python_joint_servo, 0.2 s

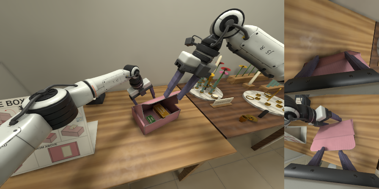R joints 90 54 -63 103 -74 98 52, 446 -196 234, 6 34 -94, 5 -94 -34, 60. L joints 87 -8 -91 40 -85 67 64, 607 -115 58, 15 -33 -93, 28 -89 36, 110. Torso joints 306. Camera 154 -14 488, 78 -12 -62, -16 -99 0
right.servo_j([1.576, 0.935, -1.101, 1.802, -1.284, 1.718, 0.907])
right.gripper.move(0.060)
left.servo_j([1.514, -0.137, -1.586, 0.696, -1.478, 1.171, 1.123])
left.gripper.move(0.110)
torso.move(0.306)

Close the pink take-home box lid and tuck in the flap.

right.servo_j([1.544, 0.950, -1.113, 1.828, -1.309, 1.687, 0.904])
left.servo_j([1.512, -0.144, -1.585, 0.688, -1.473, 1.175, 1.118])
